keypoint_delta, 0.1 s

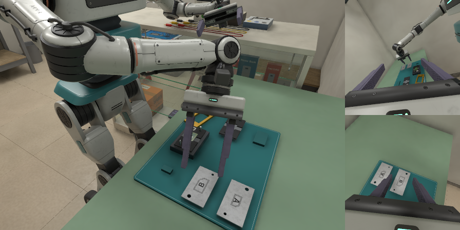R 66 380 320, -16 84 -52, -96 0 29, 72. L 158 187 774, -24 7 -97, -91 34 25, 128. Base. Camera 457, 0 59 81, 100 1 0

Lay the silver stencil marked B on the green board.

R511512487469500493483500527 L500500500
